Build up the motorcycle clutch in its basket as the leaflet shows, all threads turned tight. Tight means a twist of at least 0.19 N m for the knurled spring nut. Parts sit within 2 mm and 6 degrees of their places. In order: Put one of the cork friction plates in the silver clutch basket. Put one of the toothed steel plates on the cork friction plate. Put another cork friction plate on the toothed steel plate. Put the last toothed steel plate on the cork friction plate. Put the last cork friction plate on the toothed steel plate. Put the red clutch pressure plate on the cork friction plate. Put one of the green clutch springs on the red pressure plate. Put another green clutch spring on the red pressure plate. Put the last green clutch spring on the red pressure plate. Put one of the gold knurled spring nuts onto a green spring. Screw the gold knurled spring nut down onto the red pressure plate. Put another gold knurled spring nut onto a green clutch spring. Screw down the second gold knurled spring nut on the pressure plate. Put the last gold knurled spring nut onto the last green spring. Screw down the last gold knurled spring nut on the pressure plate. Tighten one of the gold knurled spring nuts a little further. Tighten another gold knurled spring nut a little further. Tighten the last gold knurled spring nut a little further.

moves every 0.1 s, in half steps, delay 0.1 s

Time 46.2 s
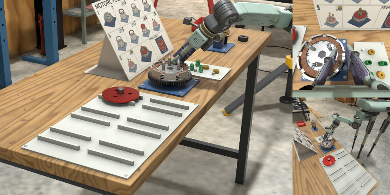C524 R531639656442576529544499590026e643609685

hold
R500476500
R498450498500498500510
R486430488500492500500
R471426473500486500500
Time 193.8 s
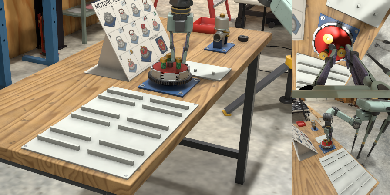C524 R531632640500600501598500479024e613581675

R498500500498594500500
R498498500498552502500
hold
hold
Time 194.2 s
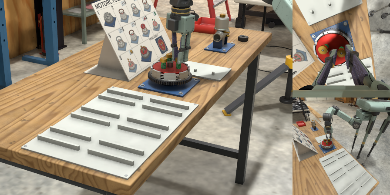C524 R531632640501600500569500427023e614578673

R496498498500502500510
R496498498500502500507
hold
hold
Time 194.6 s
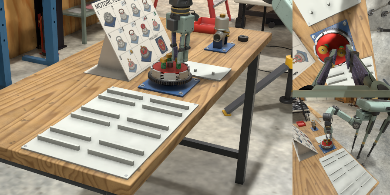C524 R530632640501600500568500426028e614577673

R500498500500492502500
R500494500500454500500
R500488500500412500500e490530512
R498482498500388500500e484536511
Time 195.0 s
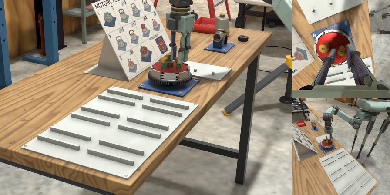C524 R530631640500600500576500435030e614578673

R492480500500384500500e480532507
R478484499500386500500e466528499
R462490499500384500500e454528492
R452498498500382500500e446530488
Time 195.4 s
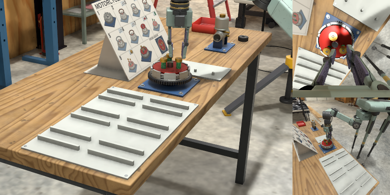C524 R528627640500600500600500509030e609585675

R450500496500380500500e453512482
R462504497500382500500e467500485
R476510499500382500500e478506491
R488518500500382500500e492506498
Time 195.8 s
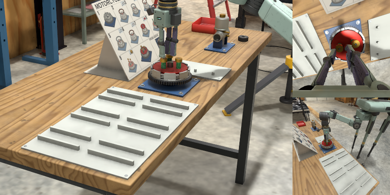C524 R519627639501600500560500580030e600588672

R496522502500384502500e502504502
R500516500500384502500
R502512500500392500470e502510504
R500508500500428500500e502502502
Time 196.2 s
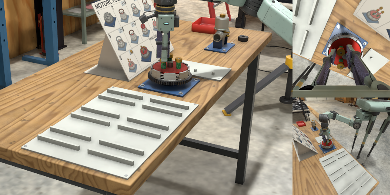C524 R518631639500600500482500598030e599590672

hold
R500500500500494500500
R500498502500500500500
hold
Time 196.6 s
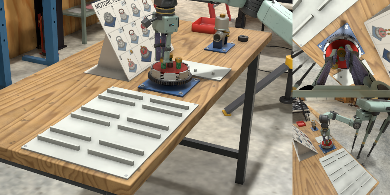C524 R518632639500600500451500587023e599590672

R500498502500508500500
R502498502500546500500
R504498502500588500500
R506498500502610500500
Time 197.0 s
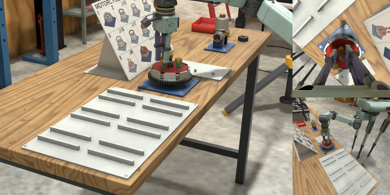C524 R518632639500600500462500592023e600590672

R506498500502614500500
R508498498500614498500
R504498496500616498500
R504500496500616498500
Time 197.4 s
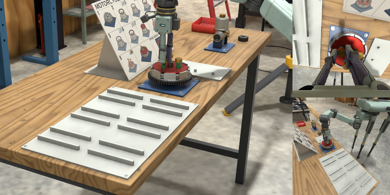C524 R518632639499600500536500593024e602584671

R504500494500616498500e500488494
R500500494498614498500e496502498
R500500494498616498500e494500498
R498500494500616500500e494506500
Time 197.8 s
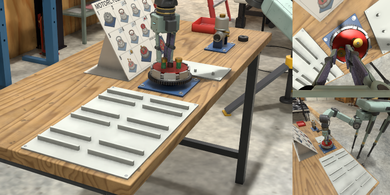C524 R518632639500600500592500539024e602581670

R498498496500614500500
R498500496498616500500
R498498500498610500500
R498498500498570500500
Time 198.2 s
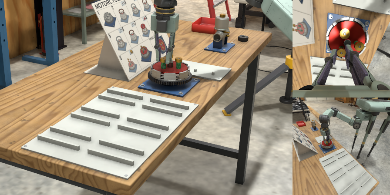C524 R518632639500600501592500461024e602579669

hold
hold
R498498498500502502500
hold
hold
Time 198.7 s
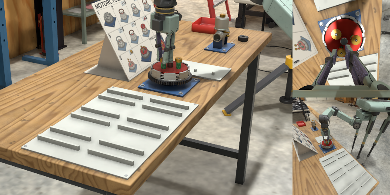C524 R518632639501600500576499435023e603577668

R498498498500502502510
R498498498500502502507
hold
R500502500500500500500
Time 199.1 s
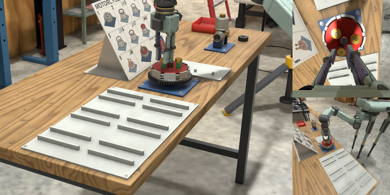C524 R517631639500600500576500434030e603577668

R500500500500492500500e496510504
R500494500500454500500
R500488500500412500500
R502480502500388500500
